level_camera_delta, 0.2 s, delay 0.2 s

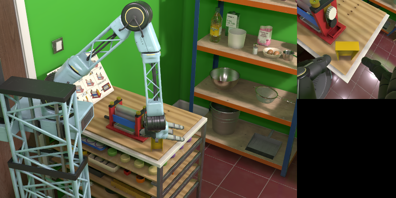R 40 1204 1679, 4 74 67, 100 -4 -1, 77, tips 0 -51 175, 30 125 157, 0 49 178, -30 125 157. Base. Camera 1347, 0 51 86, 100 0 0

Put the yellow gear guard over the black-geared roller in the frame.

R499470518459497501501t500500500i500500501m500500500r500500500 B500500500
